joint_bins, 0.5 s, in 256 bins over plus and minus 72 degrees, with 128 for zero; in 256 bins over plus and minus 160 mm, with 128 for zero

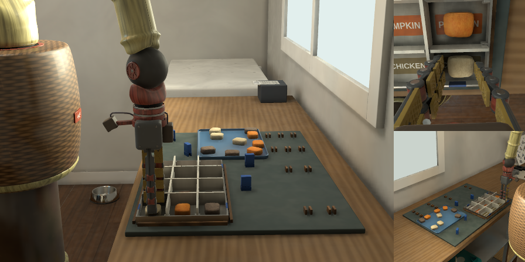R joints 36 34 46 86 -1 15 -39, 436 -298 52, 0 0 -100, 5 -100 0, 44. Torso joints 423. Camera 583 -1284 487, -5 96 -28, 100 5 -2

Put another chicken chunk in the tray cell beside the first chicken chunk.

109 118 130 138 127 126 123 101 128
